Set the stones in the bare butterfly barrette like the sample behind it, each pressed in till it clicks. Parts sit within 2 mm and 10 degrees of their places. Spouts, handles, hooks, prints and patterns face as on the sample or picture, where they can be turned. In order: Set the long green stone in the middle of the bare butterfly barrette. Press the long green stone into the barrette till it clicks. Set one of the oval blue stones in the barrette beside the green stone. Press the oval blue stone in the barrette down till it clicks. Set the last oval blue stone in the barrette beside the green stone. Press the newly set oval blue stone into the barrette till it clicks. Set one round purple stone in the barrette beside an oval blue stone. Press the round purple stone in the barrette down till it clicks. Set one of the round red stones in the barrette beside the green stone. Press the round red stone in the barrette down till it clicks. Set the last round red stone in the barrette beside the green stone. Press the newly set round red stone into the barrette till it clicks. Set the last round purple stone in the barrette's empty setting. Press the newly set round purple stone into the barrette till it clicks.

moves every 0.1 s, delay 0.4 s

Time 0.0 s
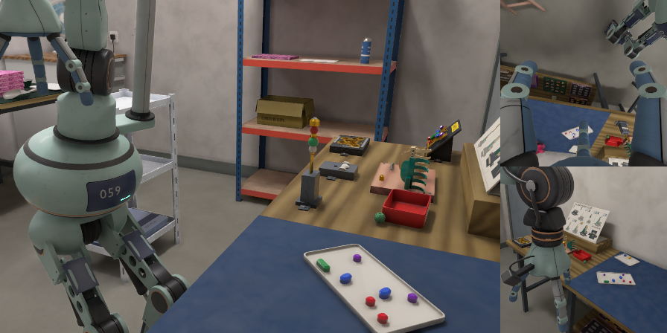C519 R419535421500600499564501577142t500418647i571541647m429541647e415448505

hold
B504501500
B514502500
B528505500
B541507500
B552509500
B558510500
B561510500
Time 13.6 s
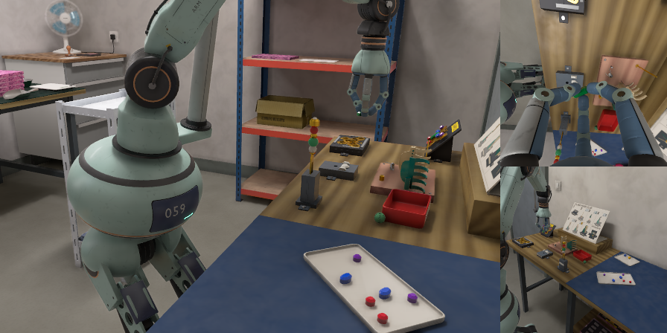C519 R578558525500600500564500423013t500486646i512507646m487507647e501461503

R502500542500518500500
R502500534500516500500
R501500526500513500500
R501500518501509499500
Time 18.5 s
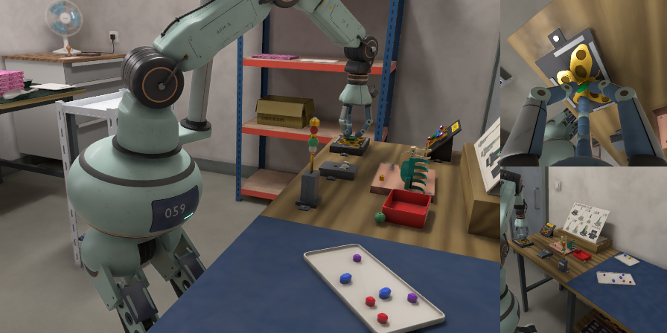C519 R583586574499600499514499401020t500482646i515509646m485509647e519485531

Rt500504500i496498500m505498500
Rt500505500i496498500m505498500
Rt500505500i496498500m505497500
Rt500505500i496498500m505497500
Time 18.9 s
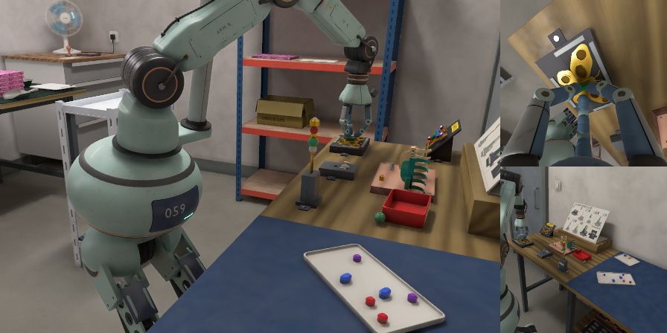C519 R583586574499600499514499401011t500487646i512507646m488506647e519485531

R500501500t500504500i496498500
R500503500i495497500
R500506500t500505497i495497497m507495496
R500509500t500508496i492495495m511493493
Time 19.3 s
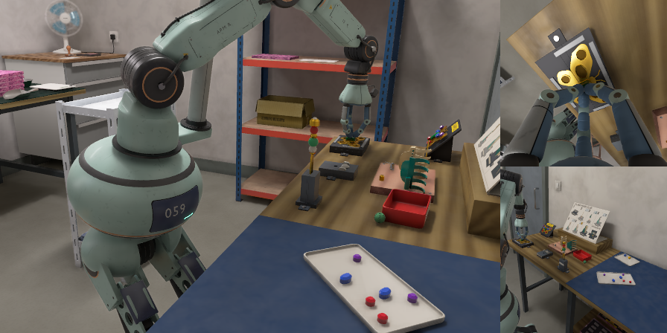C519 R583586574499600499514499401001t500492647i508505647m493504647e519485531

R499513500500500500500
R500517500
R499519500
R499519500
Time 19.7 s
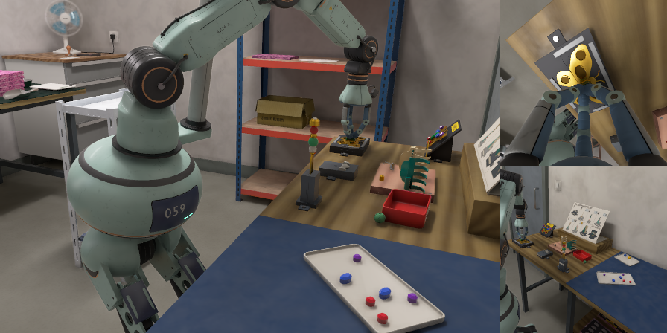C519 R583586574500600500514500401000t500493648i506504647m493504649e519485531

hold
Rt500510495i494496498m513490492
Rt500511494i493495497m514489491
R498515500
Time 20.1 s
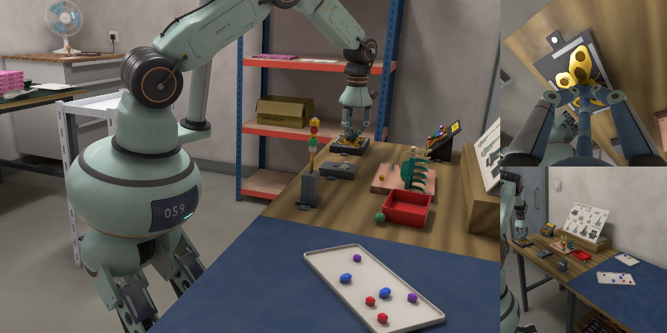C519 R584587574501600500514500401000t500492648i504503643m493506649e519485531

R498506500t500506496i497498499m509492493
R498497500t500496498i506503502m498499496
R499491500t500489499i512507503m491503498
R500487499t500489500i511507502m490504499
R499483497
R498479493500499500500
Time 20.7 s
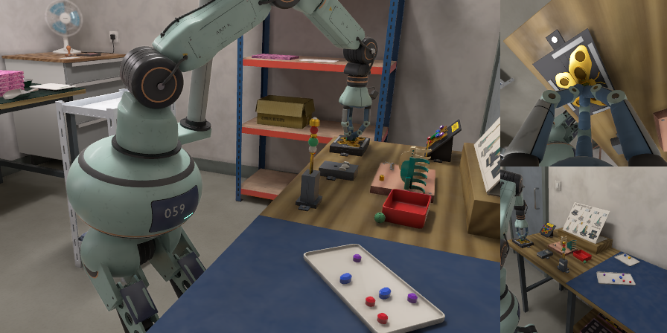C519 R583587574501600500514500401000t500492647i504503644m493506649e519485531

R496474485
R495470475500498500500
R492473465500497500500
R489477456500496500500
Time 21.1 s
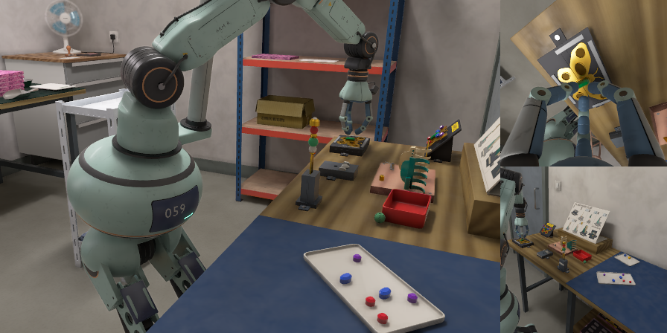C519 R583582573500600500514500401019t500482647i515509646m485509646e517483530

R488483451500496501500
R488488450500496501500
R488492449500496500500
R488494448500496500500
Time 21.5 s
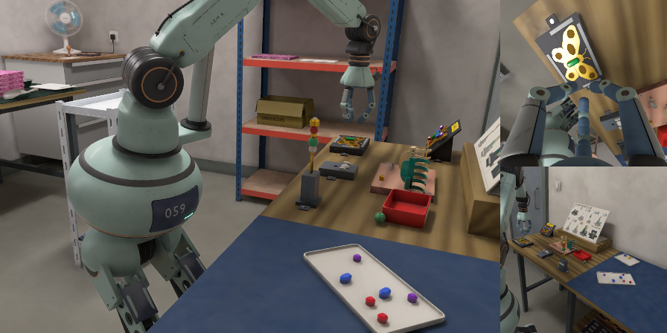C519 R581571563500600500517500402022t500481647i516510646m483510647e512473522

R488496448499496501500
R488498448499496501500
R488499449499496500500
R488500448500496500500
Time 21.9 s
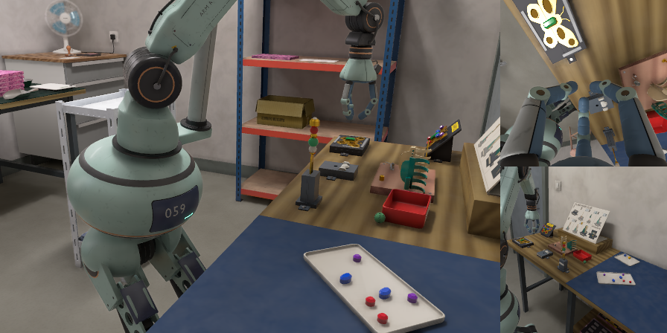C519 R575565541501600501524500403022t500481647i516510646m483510647e504464510

R488500448500496500500
R488500447499496500500
R488500448499496500500
R488500448499496500500
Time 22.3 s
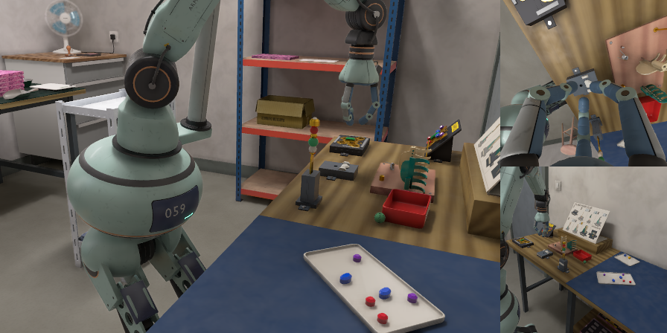C519 R570564519500600500529500404022t500481647i516510646m483510647e497458499

R488500448499496500500
R488500448500497501500
R488500448500497501500
R488500448499496500500
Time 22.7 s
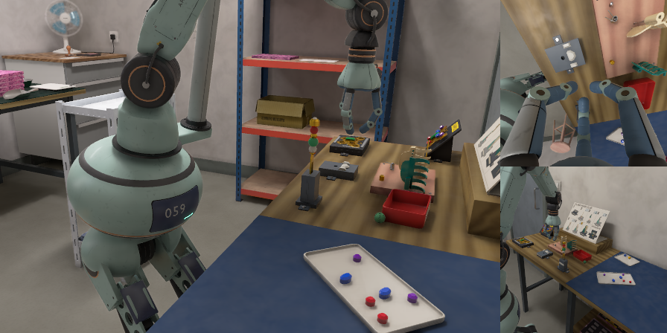C519 R565564496500600500535500406022t500481647i516510646m483510647e491455492

R488500448499496500500
R488500448499496500500
R488500448499496500500
R488501448499496500500
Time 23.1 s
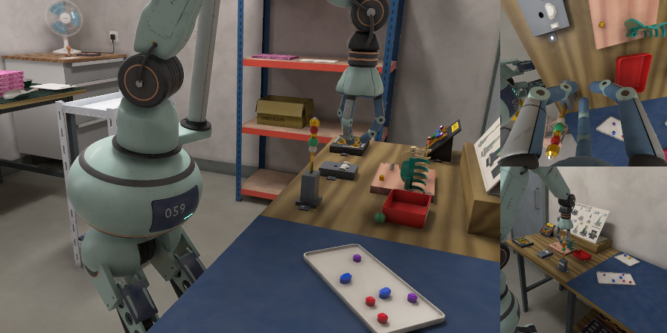C519 R560564473500600501540501408022t500481647i516510646m483510647e487455485

R488502447499496500500
R488503448500496500500
R488504448500496500500
R488507449499496500500
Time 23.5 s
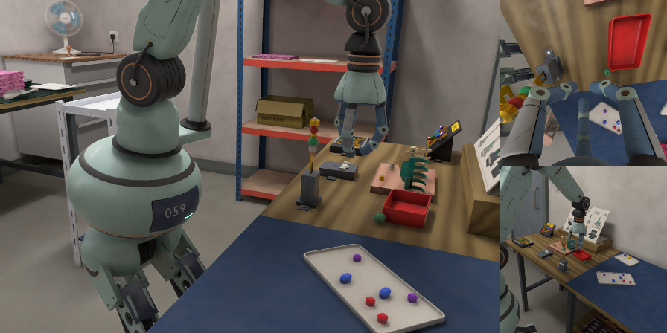C519 R554564450500600500546500411022t500481647i516510646m483510647e486455479

R489510449499496500500
R489513450499496500500
R489519451499496500500
R489524454499496500500
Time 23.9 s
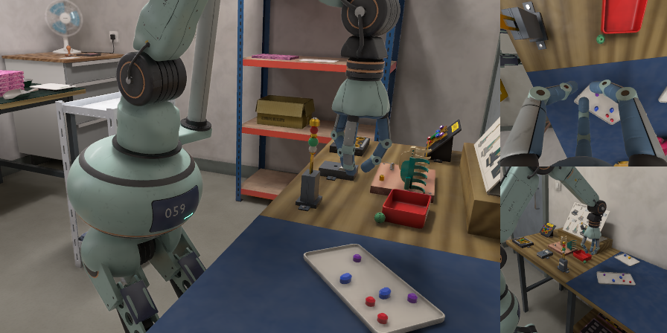C519 R549565428500600501551501414022t500481647i516510646m483510647e488459471

R491528462499496500500
R493530469499496500500
R495528478499497500500
R496525486499497500500
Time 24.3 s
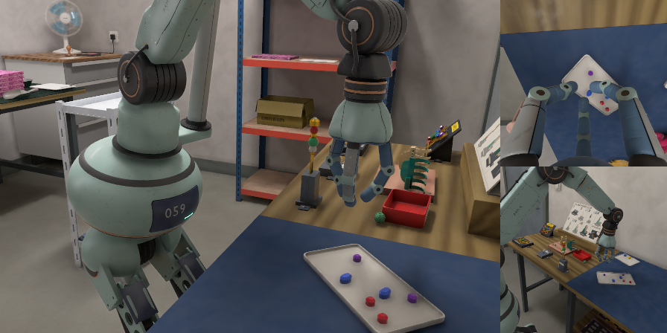C519 R544571405500600501556501417022t500481647i516510646m483510647e491466460

R498518492
R499512496500499500500
R500506498
hold
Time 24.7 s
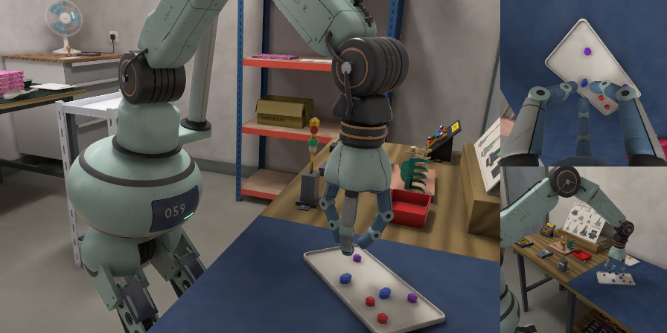C519 R541583392500600501561501421022t500481647i516510646m483510647e494476449

hold
hold
R500507501499497500500
R501513501499494500500
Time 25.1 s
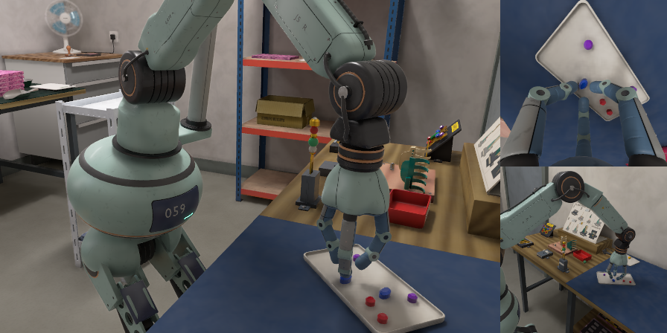C519 R540589389500600500563501422022t500481647i516510646m483510647e495479447

R501512501
R500509501
hold
hold
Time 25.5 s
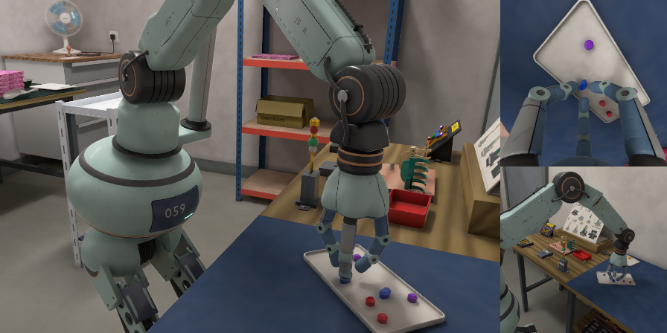C519 R540591389500600499565500424022t500481647i516510646m483510647e495479446

hold
Rt500505500i496498500m504497500
hold
Rt500505500i496497500m504497500
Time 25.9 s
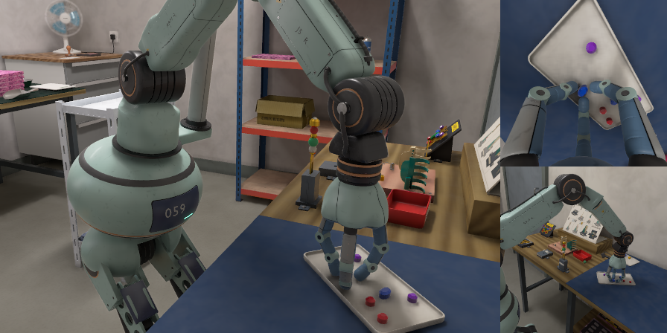C519 R540594389500600499567500425022t500481647i516510646m483510647e496481446

Rt500505500i496497500m505497500
Rt500501499i499499499m502499499
R500501500t500502499i499499499m503498498
R501499500
R501494500
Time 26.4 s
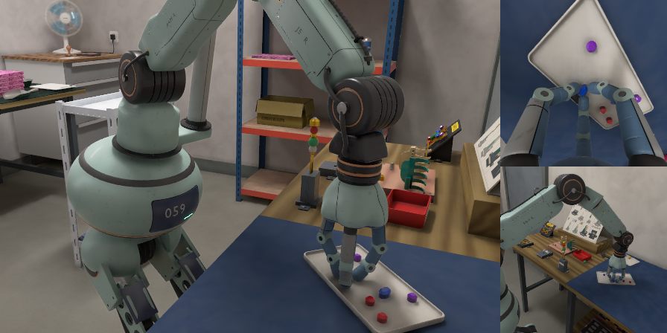C519 R540594389500600499567500425015t500485647i513508647m486508647e496481446

R501487502m501499499
R501480503
R504474508500499500500
R508469516500498500500
R512467525500498500500
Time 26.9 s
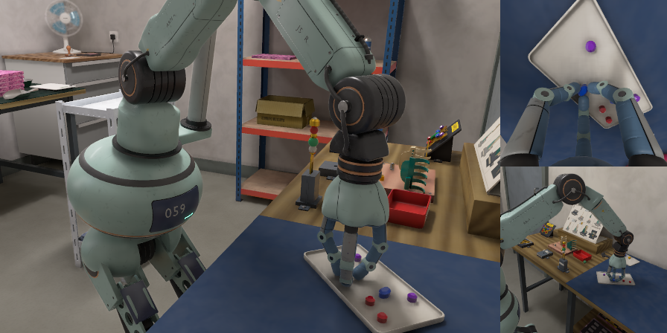C519 R540593389500600499567500425014t500485647i513508647m487508647e496480446

R516468535500497500500
R519473543501496500500
R520478547501497500500
R520484548500497500500
